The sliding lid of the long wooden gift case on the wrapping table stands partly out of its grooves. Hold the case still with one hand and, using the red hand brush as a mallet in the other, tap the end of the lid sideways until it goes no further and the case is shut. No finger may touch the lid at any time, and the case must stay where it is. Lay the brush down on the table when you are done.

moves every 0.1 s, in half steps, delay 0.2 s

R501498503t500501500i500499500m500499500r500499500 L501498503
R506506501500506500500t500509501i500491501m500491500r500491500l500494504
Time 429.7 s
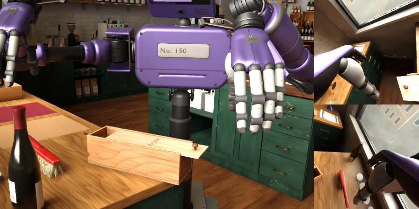C515 R387546518500600500493500400168t526482716i537682718m507683719r478684713l451681680e339543639 L559563467500600500507500600168t526519716i537318718m507317719r478316713l451319680e648548565

R512522497500514500500t500512501i500486501m500488500r500488500l500491505
R521542492500522500500t500515501i500487500m500488500r500488500l500493504 L500498504
R529554489500530500500t500513500i500489500m500488500r500488500l501496502
R534562487500534500500t500513500i500488500m500488500r500488500l501491504
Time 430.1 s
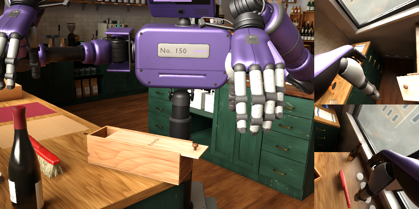C515 R389549518500600500486500401153t526492717i537670720m507673719r478673713l451674684e340543639 L559563467500600500507500600168t526519716i537318718m507317719r478316713l451319680e648548565

R537562486499534502500t500512500i500488500m500488500r500488500l500489504
R537566486501536503500t500513500i500488500m500488500r500488500l500489504
R538564484502536501500t500512500i500488500m500488500r500488500l500488502
R538566484502534501500t500510500i500488500m500488500r500488500l499490500e546520437
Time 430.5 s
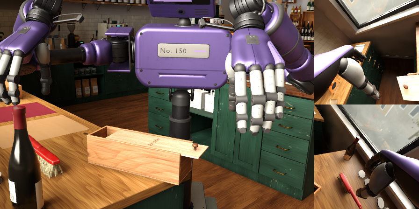C515 R396563514500600499460499408121t526509718i537654719m507658719r478658713l452659690e343547634 L559563467500600500507500600168t526519716i537318718m507317719r478316713l451319680e648548565

R538566484502532501500t500510500i500488500m500488500r500488500e541498444
R538564484502530501500t500510500i500488500m500488500r500488500l500491499e536480450
R535558485502528501500t500510500i500489500m500488500r500488500l500489500e534474454
R534552487500522500500t500509500i500495500m500490500r500495500l500490500e536476455
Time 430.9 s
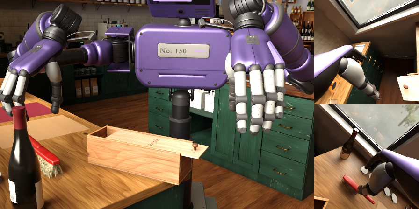C515 R404578510500600500437500422091t526523718i537639719m507642719r478642713l452645691e349550625 L559563467500600500507500600168t526519716i537318718m507317719r478316713l451319680e648548565

R532546488500514500500t500502500i500497500m500495500r500495500l500495500e530482463
R529538489500506500500t500502500m500497500r500497500e528494467
R524528491t500499500m500499500
R515516496t500507499i500496499m500498499
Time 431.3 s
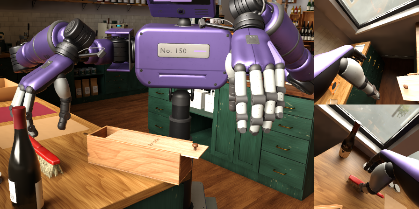C515 R411589507500600500425500433073t526531718i537631719m507631719r478633713l452634691e354544619 L559563467500600500507500600168t526519716i537318718m507317719r478316713l451319680e648548565

R506506501t500503500i500499500m499500500
Rt500507500i500497500m500498500
Rt500499501i500502501m500501501
Ri500501500
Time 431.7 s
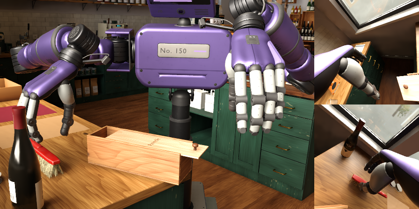C515 R413593506500600501426500433067t527535717i537628719m507629719r478631713l452634691e356544616 L559563467500600500507500600168t526519716i537318718m507317719r478316713l451319680e648548565

Rm500501500
hold
R503496503
hold
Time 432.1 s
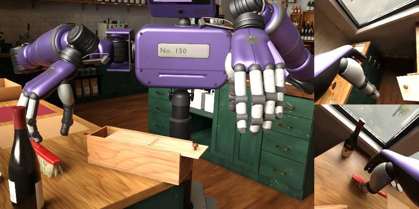C515 R413593506500600500426500433068t526535718i537629719m507630719r478631713l452634691e355544617 L559563467500600500507500600168t526519716i537318718m507317719r478316713l451319680e648548565

R503496503
hold
hold
R499524502t500506500i500495500m500495500r500495500l500495500
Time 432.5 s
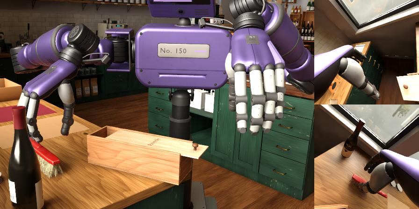C515 R413592506500600500426500433068t526535718i537629719m507630719r478631713l452634691e355544617 L559563467500600500507500600168t526519716i537318718m507317719r478316713l451319680e648548565

R499550502
R497566503t500506500m500495500r500495500l500495500
R495562502t500505500i500495500m500495500r500495500l500495500
R498554504498500499500t500505500m500495500r500495500l500495500
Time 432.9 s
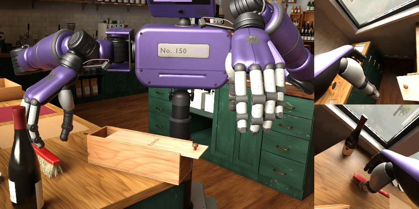C515 R413599506500600501426500433059t527540718i537625719m507625719r478626713l452630691e355546617 L559563467500600500507500600168t526519716i537318718m507317719r478316713l451319680e648548565

R498544504t500505500i500495500m500495500r500495500l500495500
R499534502t499505499i500495500m500495500r500495500l500495500
R499526502t499505499m500495500r500495500l500495500
R499514502t500504500i500495500m500495500r500495500l500495500
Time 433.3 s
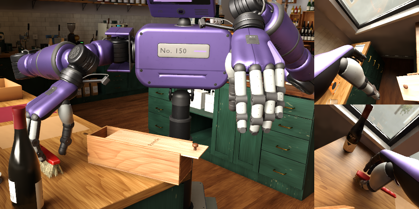C515 R413611506500600500426500433047t527546718i537619719m507619719r478620713l452624691e354551619 L559563467500600500507500600168t526519716i537318718m507317719r478316713l451319680e648548565

Rt500503500i500495500m500495500r500495500l500495500
Rt500503500i500495500m500495500r500495500l500495500
Rt500504500i500495500m500495500r500495500l500495500
Rt500499500i500495500m500499500r500495500l500495500
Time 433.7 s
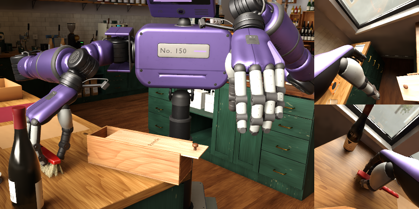C515 R412614505500600500426500433036t526551718i536613719m507613719r478614713l452617691e354553619 L559563467500600500507500600168t526519716i537318718m507317719r478316713l451319680e648548565

Rt500504499i500498499m500498499r500495500l500495500
Rt501517496i500493498m500496498
Rt503529491i500489496m500493497r500497499
Rt503531490i499485495m500492497r500496499
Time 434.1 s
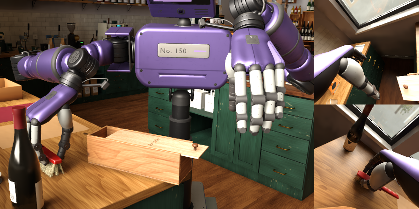C515 R412613505500600500426500433033t526550718i537610719m507610719r478608713l451611691e354553619 L559563467500600500507500600168t526519716i537318718m507317719r478316713l451319680e648548565

Rt502530491i499483495m501491497l500499500
Rm501490497
R501494503r501495498
R501480503t500528491
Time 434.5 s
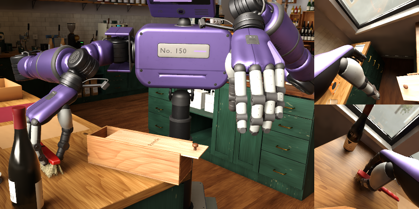C515 R412614505500600500426500433030t528555717i536611719m507610719r478608713l451609691e354553619 L559563467500600500507500600168t526519716i537318718m507317719r478316713l451319680e648548565

R501464503
R501446503
R500438504
R501440503
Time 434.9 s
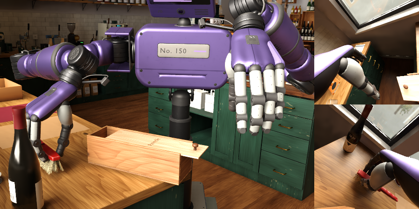C515 R412609505500600499426500433030t528554717i536611719m507610720r478607713l451609691e354552619 L559563467500600500507500600168t526519716i537318718m507317719r478316713l451319680e648548565

R501454503
R501474503
R499490502
hold
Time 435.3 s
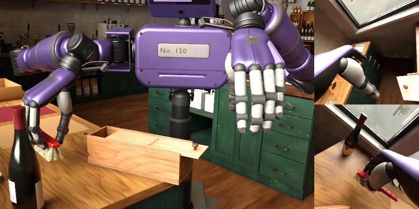C515 R413599506500600499426500433030t528554717i536611719m507609720r478607713l451609691e354547618 L559563467500600500507500600168t526519716i537318718m507317719r478316713l451319680e648548565

hold
R505480502499494506500 L503490508495508498500t500496501i500504501m500504500r500504500l500503502
R513464501499486513500 L506482511490516493500t500489501i500512501m500512500r500512500l500509505
R530452501499480517500t499528491r500497499 L510476516486522492500t500489501i500514501m500512500r500512500
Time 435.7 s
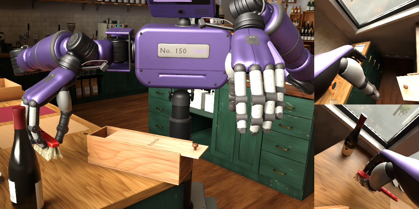C515 R412598506500600500426500433030t528554717i536611719m507609720r478607713l451609691e354547618 L559563467500600500507500600168t526518716i537318718m507317719r478316713l451319680e648548565

R549452498497476521500 L513472519484526491500t500487500i500511500m500512500r500512500l500508504
R566458495496472523500 L514472517483530490500t499488500i500511500m500512500r500512500l501509504
R578464493498472523500e549468450 L514472517483530490500t500488500i500511500m500512500r500512500l501509504
R585468492498472523500e554454448 L516472518483530490500t500487500i500510500m500512500r500512500l501509504
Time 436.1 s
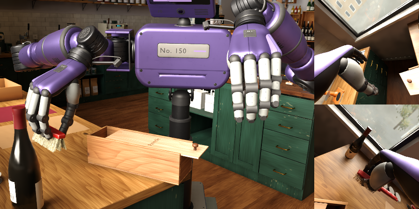C515 R419590505487599497438490422030t528554717i536611719m507610720r478608713l451609691e357542615 L561558469507599487525511596143t527503718i537334720m507332719r478332713l451330686e655548566

R589470492496472523500e555462450 L516472518485530489500t500488500i500511500m500512500r500512500l500509503
R594472492497470521500e559458452 L516472518485532489500t500489500i500511500m500512500r500512500l500510502
R596476491497470521500e559450457 L516470518484532491500t500489500i500511500m500512500r500512500l500512501
R598480492495470520500t498528491e561462457 L517474521484530491500t500490500i500511500m500512500r500512500l500513500
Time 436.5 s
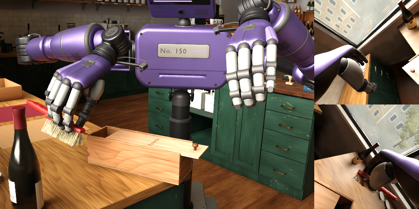C515 R436583502471595491459479411030t528554717i536611719m507610720r478607713l451609691e366533607 L565552471512595471548520585112t526487718i537349720m507349719r478348713l452343691e665549569

R603480492495470520500 L519474517484530491500t500490500i500511500m500512500r500512500l500511500
R604482492498470519500 L517474516484530491500t500491500i500512500m500512500r500512500l500511500
R603482490496472518500 L517472516483530490500t500491500i500512500m500512500r500512500l500512500
R605484491495470520500 L520472518483530490500t500491500i500512500m500511500r500511500l500511500
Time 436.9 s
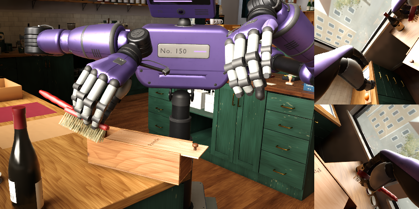C515 R456579499458589481483472405030t528554717i536611719m507610720r478608713l451609691e378523598 L568546474511589456568525568084t526474718i537364720m507364719r478364713l452359691e675550573

R607486491495470520500 L520472518484530491500t500491500i500506500m500505500r500505500l500504500
R609486492495470520500 L519472517485530489500t500501500m500501500r500503500l500504500
R610488490495470520500e569500468 L519474515485530489500t500494499i500506499m500503499e531504518
R607490491495468520500 L519474517484530491500t500498500i500501500m500502500
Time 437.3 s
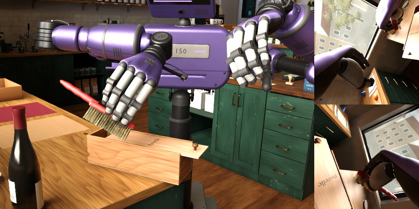C515 R478576495449580470508469405030t528554717i536611719m507610720r478608713l451609691e394517590 L571540476507581441584527547061t526463718i536376720m507376719r478375713l452370691e685552578

R607490491496468518500 L519472515484530491500t500495500
R607488491496470518500t497528492m500490496 L519474515484530491500t500496500i500501500
R605490491496470518500 L519474515484530491500t501486497i500507498m500504499
R605490491494468517500e560504483 L520474514483530490500t500499500i500499500m499500500
